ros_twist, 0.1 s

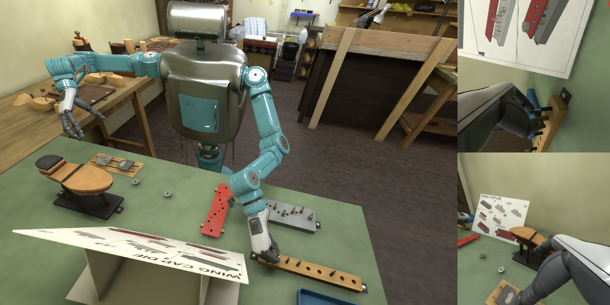R 492 -264 1045, -5 57 -82, 100 9 0, 96, tips 15 -12 123, 21 106 124, 4 106 125. L 685 431 897, 1 68 -74, -99 -9 -10, 0, tips 15 -36 124, 16 -56 126, 7 -44 68. Base. Camera 953 332 1478, -73 -16 -66, -26 97 6

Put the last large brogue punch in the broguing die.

right_twist: {linear: {x: 0.000, y: 0.000, z: 0.000}, angular: {x: 0.00, y: 0.00, z: 0.00}}
right_gripper: {position: 0.096}
right_thumb: {thumb_x: 0.000, thumb_y: 0.000, thumb_z: 0.000}
right_index: {index_x: 0.000, index_y: 0.000, index_z: 0.000}
right_middle: {middle_x: 0.000, middle_y: 0.000, middle_z: 0.000}
left_twist: {linear: {x: -0.052, y: -0.016, z: 0.079}, angular: {x: 0.00, y: 0.00, z: 0.00}}
left_gripper: {position: 0.000}
left_thumb: {thumb_x: 0.000, thumb_y: 0.000, thumb_z: 0.000}
left_index: {index_x: 0.000, index_y: 0.000, index_z: 0.000}
left_middle: {middle_x: 0.000, middle_y: 0.000, middle_z: -0.009}
cmd_vel: {linear: {x: 0.000, y: 0.000}, angular: {z: 0.00}}
